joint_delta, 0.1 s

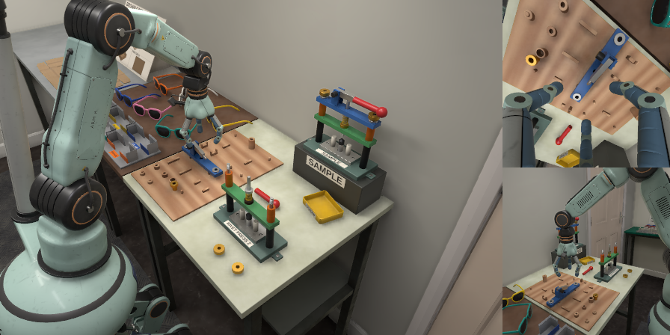R joints -20 12 107 -4 51 18, 405 152 126, 0 0 -100, 100 8 0, 79, tips 0 -47 147, 41 24 147, -41 24 147. Torso joints 192. Base. Camera -127 -754 813, 50 61 -61, 78 -63 0

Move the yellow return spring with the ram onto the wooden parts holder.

R551446517508537393499t500500500i499500500m500499500 B500500500
